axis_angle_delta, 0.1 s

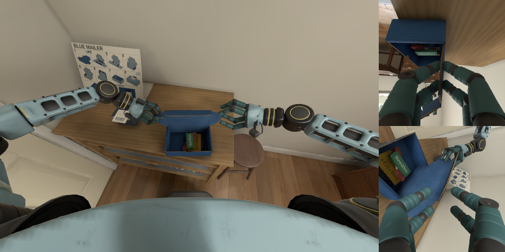R 418 -133 1033, 33 88 -35, 23 29 93, 29, tips 19 -23 131, 19 23 131, -19 23 131, -19 -22 131. L 464 139 951, -3 -75 -67, 100 -1 -3, 0, tips 19 6 130, 19 -7 131, -19 -7 130, -19 6 130. Base. Head 0 58. Camera 122 0 1426, 53 0 -85, 0 -100 0

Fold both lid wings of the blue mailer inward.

right position: 1.1 -1.4 -0.9; rotation: -0.47 -0.71 0.53 27.5; gripper: 3.0; thumb: 0.0 0.0 0.0; index: 0.0 0.0 0.0; middle: 0.0 0.0 0.0; ring: 0.0 0.0 0.0
left position: 0.0 0.0 0.0; thumb: 0.0 -1.5 -0.8; index: 0.0 2.6 -1.7; middle: 0.0 2.7 -1.8; ring: 0.0 -2.4 -1.5
base: 0.0 0.0 0.0
